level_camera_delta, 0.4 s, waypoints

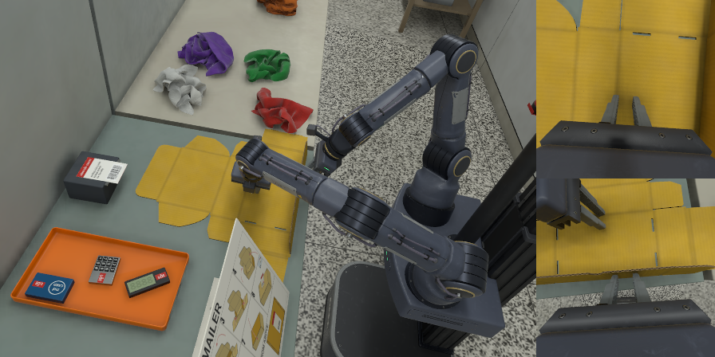R 216 892 852, -42 91 7, 17 0 99, 25. L 58 941 826, 6 94 35, 98 1 -19, 24. Base. Camera 958, 8 73 68, 99 -11 0

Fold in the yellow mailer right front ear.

R564518534516478504501 L503514501498501499501 B500500500
